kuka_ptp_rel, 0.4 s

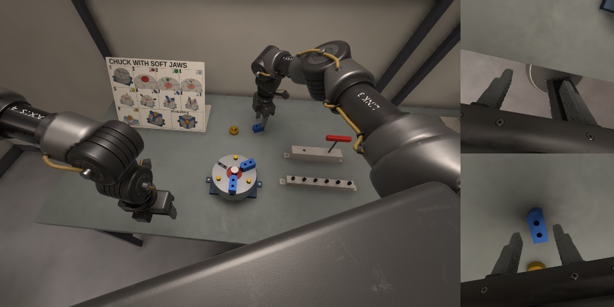R joints 84 18 -121 41 -63 20 26, 660 -335 886, 0 0 -100, -100 -5 0, 46. L joints 97 11 -114 136 -69 -11 9, 332 121 973, 0 0 -100, -38 -92 0, 69. Torso joints 824. Base. Head -17 56. Camera 119 -21 1509, 54 -17 -82, -30 -96 0

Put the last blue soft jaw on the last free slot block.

R: PTP_REL {A1 -4.09, A2 -3.44, A3 -2.49, A4 -7.95, A5 2.59, A6 3.36, A7 -1.41}
R: GRIP(5.6)
L: PTP_REL {A1 -0.01, A2 -0.04, A3 -0.03, A4 0.12, A5 -0.02, A6 -0.11, A7 0.15}
